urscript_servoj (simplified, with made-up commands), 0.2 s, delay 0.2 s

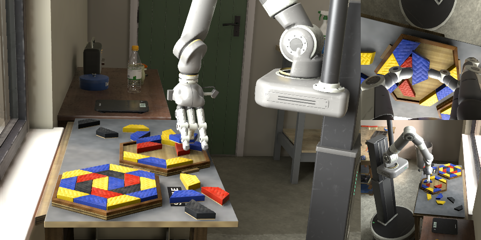R joints 5 35 46 135 -64 35 -52, 357 222 919, 0 0 -100, -62 79 0, 33, tips 0 -30 158, 30 112 167, 0 26 160, -30 118 163. Torso joints 836. Base. Camera -270 1809 1465, 36 -89 -28, -92 -39 5
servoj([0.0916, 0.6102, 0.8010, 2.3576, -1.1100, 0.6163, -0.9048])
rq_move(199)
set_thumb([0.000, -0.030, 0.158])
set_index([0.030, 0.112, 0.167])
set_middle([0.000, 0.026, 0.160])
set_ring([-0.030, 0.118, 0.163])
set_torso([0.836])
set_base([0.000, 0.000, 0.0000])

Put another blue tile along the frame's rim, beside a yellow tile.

servoj([-0.0612, 0.6409, 0.8227, 2.3739, -1.1903, 0.6204, -0.9430])
rq_move(224)
set_thumb([0.000, -0.028, 0.157])
set_index([0.030, 0.118, 0.162])
set_middle([0.000, 0.023, 0.159])
set_ring([-0.030, 0.117, 0.164])
